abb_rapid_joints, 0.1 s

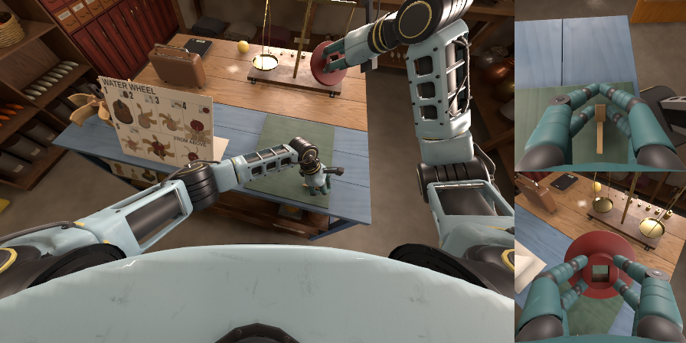R joints 50 36 -22 107 49 -91 104, 602 -212 359, 66 25 -71, 34 -94 -1, 32, tips 19 -24 130, 19 25 130, -19 24 130, -19 -24 131. L joints 48 -14 -77 57 -112 61 -139, 358 -246 39, -19 -52 -83, -94 33 0, 0, tips 19 5 131, 19 -7 131, -19 -14 131, -19 15 131. Torso joints 692. Base. Camera 118 -2 633, 46 0 -89, 0 -100 0
T_ROB_R: MoveAbsJ [50.0,36.4,-21.9,106.9,49.1,-90.5,104.2], vmax, fine, tool0;
T_ROB_R: g_MoveTo 32.2;
T_ROB_R: Set_thumb [19.1,-23.9,129.9];
T_ROB_R: Set_index [18.6,24.6,130.4];
T_ROB_R: Set_middle [-18.6,23.9,130.4];
T_ROB_R: Set_ring [-18.6,-23.7,130.5];
T_ROB_L: MoveAbsJ [47.7,-14.2,-77.1,56.6,-111.6,60.6,-139.3], vmax, fine, tool0;
T_ROB_L: g_MoveTo 0.0;
T_ROB_L: Set_thumb [18.8,4.7,131.5];
T_ROB_L: Set_index [18.6,-7.2,131.4];
T_ROB_L: Set_middle [-18.6,-13.5,131.1];
T_ROB_L: Set_ring [-18.6,14.6,131.0];
Set_torso [692.0];
Set_base [0.0,0.0,0.0];

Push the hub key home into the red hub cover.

T_ROB_R: g_MoveTo 17.8;
T_ROB_R: Set_thumb [18.0,-1.3,121.1];
T_ROB_R: Set_index [20.6,-10.4,113.4];
T_ROB_R: Set_middle [-16.6,-11.0,113.4];
T_ROB_R: Set_ring [-16.6,10.3,114.5];
T_ROB_L: Set_thumb [18.8,0.2,129.7];
T_ROB_L: Set_index [18.6,-3.4,128.7];
T_ROB_L: Set_middle [-18.6,-8.4,129.2];
T_ROB_L: Set_ring [-18.6,9.1,129.1];
